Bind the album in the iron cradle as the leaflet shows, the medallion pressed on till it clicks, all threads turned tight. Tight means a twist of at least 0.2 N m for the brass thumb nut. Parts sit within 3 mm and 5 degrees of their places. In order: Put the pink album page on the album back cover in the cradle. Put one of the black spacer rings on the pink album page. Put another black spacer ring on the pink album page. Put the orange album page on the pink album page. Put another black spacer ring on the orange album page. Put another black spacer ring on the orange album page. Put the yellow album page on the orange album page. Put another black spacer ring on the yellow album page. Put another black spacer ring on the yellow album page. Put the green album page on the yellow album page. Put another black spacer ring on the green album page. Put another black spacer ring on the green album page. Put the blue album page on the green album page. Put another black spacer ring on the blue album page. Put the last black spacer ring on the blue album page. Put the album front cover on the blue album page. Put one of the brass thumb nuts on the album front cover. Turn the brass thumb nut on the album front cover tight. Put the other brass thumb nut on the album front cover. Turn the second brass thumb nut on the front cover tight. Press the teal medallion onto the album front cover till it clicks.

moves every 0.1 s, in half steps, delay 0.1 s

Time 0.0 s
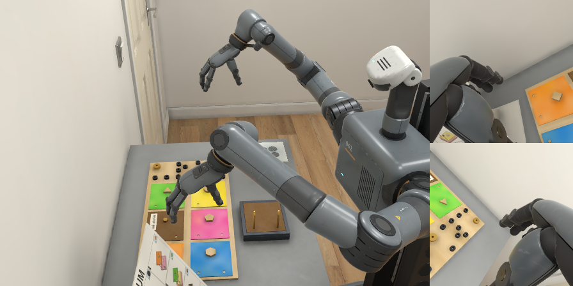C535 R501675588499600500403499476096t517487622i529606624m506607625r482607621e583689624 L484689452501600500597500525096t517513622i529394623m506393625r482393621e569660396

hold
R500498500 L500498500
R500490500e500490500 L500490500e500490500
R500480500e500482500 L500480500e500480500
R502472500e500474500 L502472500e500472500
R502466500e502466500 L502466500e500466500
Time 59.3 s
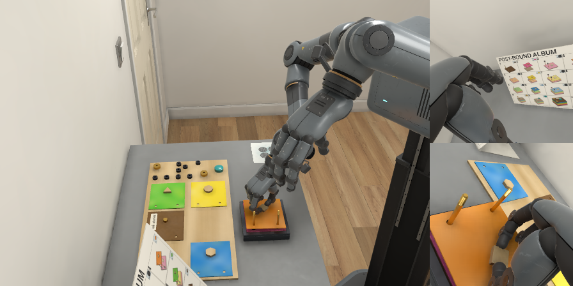C535 R528738502500600498417499444009t517526609i525559610m506545563r486543556e567659599 L536621406501600500578499562096t517513622i529394623m506393625r482393621e637593391

Rt500499500i500501500
Rt500498500i500502500
Rt500497500i500502500
Rt500497500i500503499
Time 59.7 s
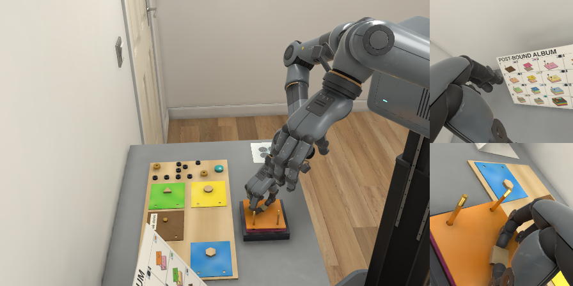C535 R528738502500600498417499444012t517525609i525561610m506545563r486543556e567659600 L536621406501600500578499562096t517513622i529394623m506393625r482393621e637593391

Rt500493500i501511499m500499504r500498504
Rt500495499i501510499m500500506r500497506
Rt501499499m500501507r500497507
Rt500502499i500502500m500500506r500499506
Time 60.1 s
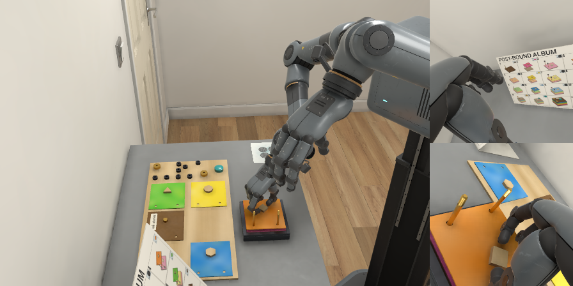C535 R528738502500600498417499444023t517518609i526571609m506544567r487541561e567659600 L536621406501600500578499562096t517513622i529394623m506393625r482393621e637593391

R500486500m500500505r500500504
R500464500m500499504r500500503e488476508
R500438502e480456515
R496412506m500500502r500500501e474438517
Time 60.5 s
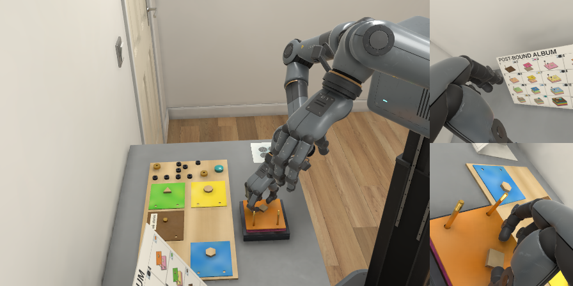C535 R528733502500600498417499445021t517521608i526572609m506544574r487540566e565654601 L536621406501600500578499562096t517513622i529394623m506393625r482393621e637593391

R483414525500504500500m500500501e479420523
R462436555500512500500e491402530
R444464580500518500500
R437488590502522500500
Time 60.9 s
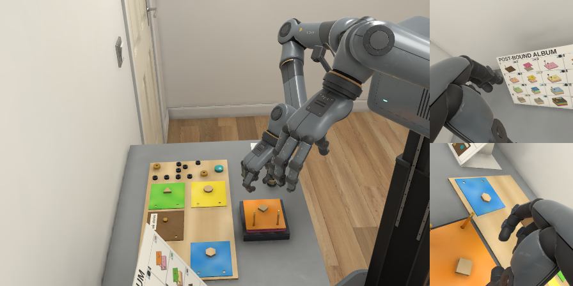C535 R524718508499600498415498448021t517521608i526572609m506544575r487540567e562639606 L536621406501600500578499562096t517513622i529394623m506393625r482393621e637593391

R433498592502526500500
R433500592502528500500
R433502592502530500500
R433502594502530500500e520482511
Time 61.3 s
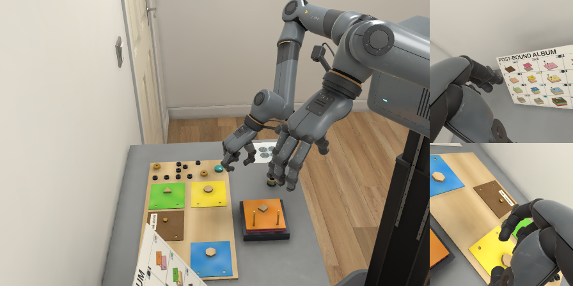C535 R509716528500600498406499465021t517521608i526572609m506544575r487540567e566625610 L536621406501600500578499562096t517513622i529394623m506393625r482393621e637593391

R433502594502532500500e514486508
R433502592502532500500e510496506
R433508592502530500500e504502502
R435516592502530500500e496508498
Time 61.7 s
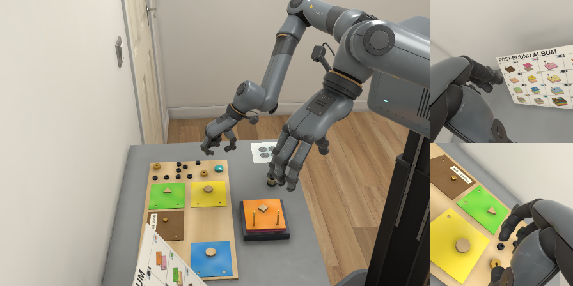C535 R495716548500600499401500488021t517521608i526572609m506544575r487540567e570623612 L536621406501600500578500562096t517513622i529394623m506393625r482393621e637593391

R436532586502528502500e492518494
R442552580502526502500
R454570563502522500500
R467586545502518500500
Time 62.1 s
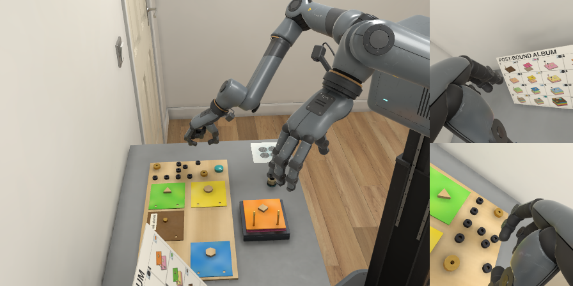C535 R479725569500600500401500511021t517521608i526572609m506544575r487540567e567631610 L536621406501600500578500562096t517513622i529394623m506393625r482393621e637592391

R483584523500512502500
R494566506
R500540498
R502516498
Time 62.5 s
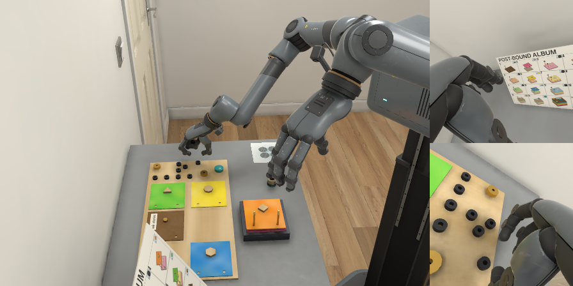C535 R476741574500600499402500518021t517521608i526572609m506544575r487540567e568645607 L535621406501600500578500562096t517513622i529394623m506393625r482393621e637592391

hold
hold
hold
R500516498t500505500i499495500
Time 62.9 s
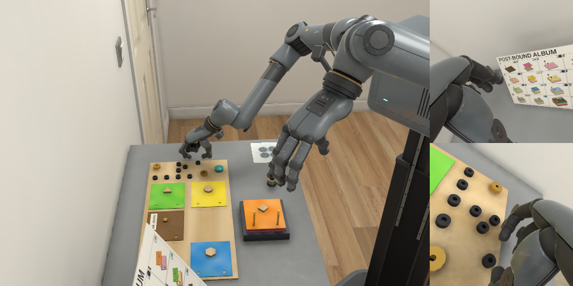C535 R476742574500600500402500518021t517521608i526572609m506544575r487540567e568646607 L536621406501600500578500562096t517513622i529394623m506393625r482393621e637592391

R502530498
R502530498i499495500
R500520500i499495500
R500510500t500501500i499495500
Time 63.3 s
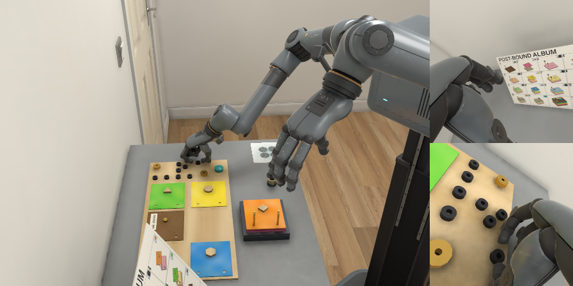C535 R476747574500600500402500518013t517526608i526566609m506544575r487540567e569651605 L536621406501600500578499562096t517513622i529394623m506393625r482393621e637592391

Rt500502500i499495500
Rt500503500i499495500
Rt500504500i499495500
Rt500504500i499495500
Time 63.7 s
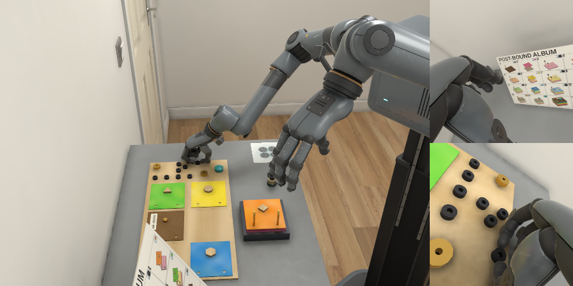C535 R476747574499600500402499518008t517528608i525560609m506544575r487540567e569651604 L536621406501600500578500562096t517513622i529394623m506393625r482393621e637592391

Rt500504500i499495500
Rt501500499i500499499
Rt501502499i500497498m500500498r500500499
Rt501504497i500495496m500500497r500500497
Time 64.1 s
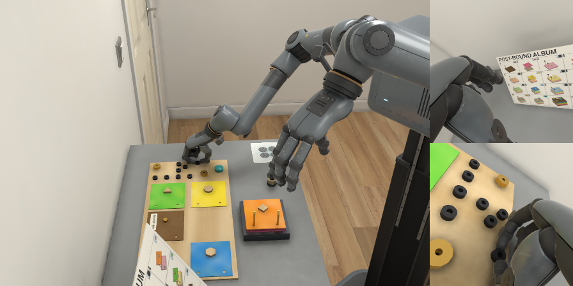C535 R476748574499600500402500518006t517529607i525559609m506544575r487540566e569651604 L536621406501600500578500562096t517513622i529394623m506393625r482393621e637592391

Rt501505498
R502498500t501506498i500494497m500500497r500500497
R502490502m500500497r500500497
R500480502t501504499i500495499m500500497r500500497e490478508
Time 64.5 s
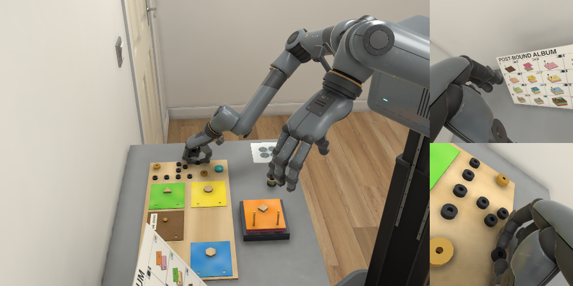C535 R476747574500600500402500518005t517530607i525558608m506544571r487540563e569650605 L536621406501600500578499562096t517513622i529394623m506393625r482393621e637592391

R500476500t501502499i500497499m500500497r500500497e492474510
R500484498t500502499i500497499m500500497
R500494500r500501498
hold
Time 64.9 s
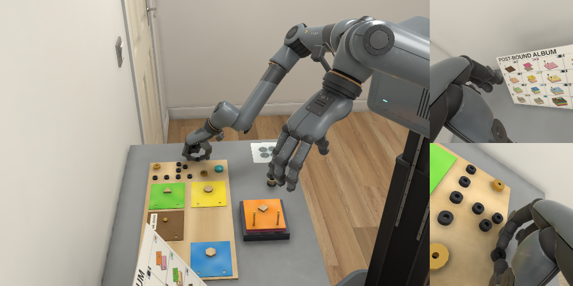C535 R476744574500600500402500518005t517530607i525558609m506544567r487540560e568647606 L536621406501600500578499562096t517513622i529394623m506393625r482393621e637593391

Rr500501500
R500496500
R500472500500498500500
R504446496500496500500
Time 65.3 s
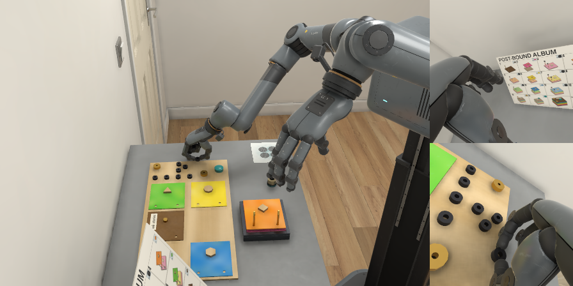C535 R476743574500600500402500518005t517530607i525558609m506544567r487541560e568647606 L536621406501600500578499562096t517513622i529394623m506393625r482393621e637593391

R511418482502490500500
R519402463500484498500m500500501
R532408437500478498500
R543426413500476500500t501503499i500496498m500501500e492428502
